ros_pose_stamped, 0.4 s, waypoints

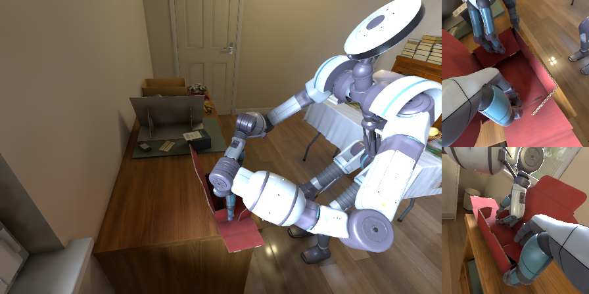R 677 32 70, 5 18 -98, 77 62 15, 80, tips 21 8 153, 30 108 155, 6 109 154. L 746 218 24, -8 38 -92, -5 92 39, 0, tips 25 -46 152, 32 -65 154, 6 -65 151. Base. Camera 926 737 726, -21 -80 -56, -97 23 4
right_pose: {position: {x: 0.6773, y: 0.0323, z: 0.0700}, orientation: {x: -0.424, y: -0.901, z: -0.092, w: 0.013}}
right_gripper: {position: 0.0801}
right_thumb: {thumb_x: 0.0209, thumb_y: 0.0078, thumb_z: 0.1534}
right_index: {index_x: 0.0296, index_y: 0.1079, index_z: 0.1546}
right_middle: {middle_x: 0.0060, middle_y: 0.1089, middle_z: 0.1540}
left_pose: {position: {x: 0.7462, y: 0.2180, z: 0.0241}, orientation: {x: 0.035, y: -0.979, z: -0.198, w: 0.034}}
left_gripper: {position: 0.0000}
left_thumb: {thumb_x: 0.0253, thumb_y: -0.0457, thumb_z: 0.1523}
left_index: {index_x: 0.0324, index_y: -0.0652, index_z: 0.1541}
left_middle: {middle_x: 0.0062, middle_y: -0.0653, middle_z: 0.1506}
base: {forward: 0.0000, left: 0.0000, turn_left: 0.000}

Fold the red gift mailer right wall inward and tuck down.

right_pose: {position: {x: 0.6933, y: 0.0263, z: 0.0614}, orientation: {x: -0.287, y: -0.953, z: -0.087, w: 0.031}}
right_gripper: {position: 0.0781}
right_thumb: {thumb_x: 0.0211, thumb_y: 0.0116, thumb_z: 0.1533}
right_index: {index_x: 0.0301, index_y: 0.1047, index_z: 0.1546}
right_middle: {middle_x: 0.0061, middle_y: 0.1115, middle_z: 0.1551}
left_pose: {position: {x: 0.7455, y: 0.2221, z: 0.0119}, orientation: {x: 0.029, y: -0.973, z: -0.223, w: 0.046}}
left_thumb: {thumb_x: 0.0247, thumb_y: -0.0745, thumb_z: 0.1408}
left_index: {index_x: 0.0284, index_y: -0.0469, index_z: 0.1458}
left_middle: {middle_x: 0.0065, middle_y: -0.0630, middle_z: 0.1503}
